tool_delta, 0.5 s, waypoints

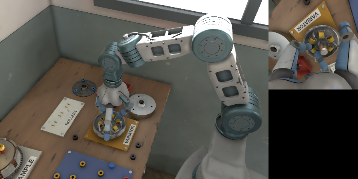R -42 706 603, 0 100 0, -99 0 15, 18, tips 0 -19 157, 103 0 153, 0 18 157, -102 0 153. Camera 764, 4 69 72, 100 -5 0

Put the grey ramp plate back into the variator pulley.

R501500461500500500502t500499500i506500497m500501500r493500496
